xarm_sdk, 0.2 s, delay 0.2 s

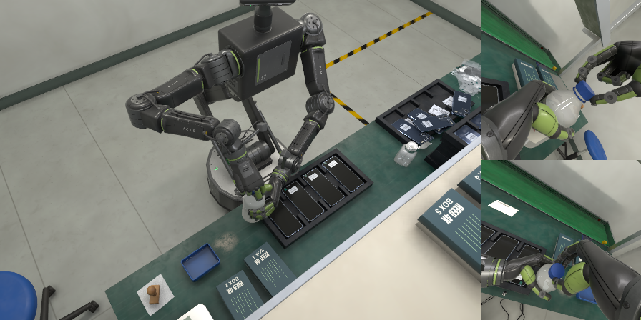R 467 -358 215, 2 14 -99, 99 -12 0, 25, tips 14 26 124, 24 66 126, 6 65 125, -10 43 56, -22 42 51. L 467 -380 134, -25 -96 -9, -97 26 0, 55, tips 15 -3 125, 20 -72 125, 4 -73 125, -13 -79 122, -27 -86 109. Camera 856 -711 1129, -46 34 -82, 58 81 2
right.set_servo_cartesian([467.1, -358.5, 214.8, -179.8, -8.3, 82.9])
right.set_gripper_position(222)
right.move_thumb(13.6, 25.7, 124.4)
right.move_index(23.9, 66.5, 125.8)
right.move_middle(5.7, 65.0, 124.8)
right.move_ring(-9.9, 42.7, 55.9)
right.move_little(-21.6, 41.6, 51.0)
left.set_servo_cartesian([466.9, -379.7, 134.0, -179.0, -85.0, -105.8])
left.set_gripper_position(484)
left.move_thumb(14.8, -3.1, 125.1)
left.move_index(20.3, -72.4, 125.1)
left.move_middle(3.5, -73.3, 125.3)
left.move_ring(-12.9, -78.7, 121.5)
left.move_little(-27.5, -86.0, 109.4)

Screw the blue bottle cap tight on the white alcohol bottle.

right.set_servo_cartesian([467.1, -356.0, 214.8, -179.4, -8.1, 42.6])
right.set_gripper_position(89)
right.move_thumb(18.0, 47.3, 118.3)
right.move_index(22.6, 53.8, 122.0)
right.move_middle(5.7, 55.0, 120.9)
right.move_ring(-10.1, 43.0, 55.6)
right.move_little(-21.3, 41.7, 51.7)
left.set_servo_cartesian([468.1, -379.6, 134.0, -182.6, -84.9, -102.3])
left.set_gripper_position(352)
left.move_thumb(16.6, -38.4, 123.1)
left.move_index(19.9, -48.5, 118.2)
left.move_middle(4.0, -60.6, 121.4)
left.move_ring(-12.5, -71.9, 120.6)
left.move_little(-27.5, -85.0, 109.4)
